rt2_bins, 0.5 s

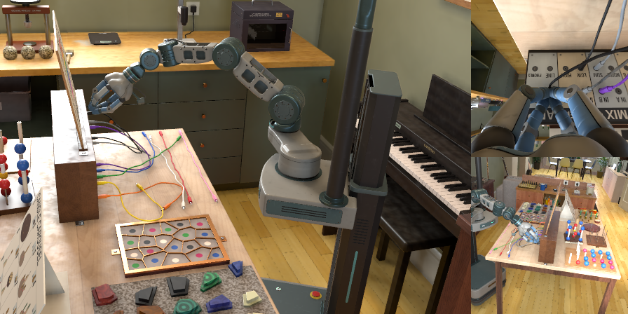R 799 -75 141, 67 34 -66, 10 84 53, 0, tips 0 -9 158, 10 0 159, 0 8 158, -9 0 158. Base. Camera 36 1670 925, 13 -88 -45, -98 -17 7

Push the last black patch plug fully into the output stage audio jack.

0 132 133 128 127 127 129 255 128 128 128 128 128 128 128 128 128 128 128 128 128 128 128
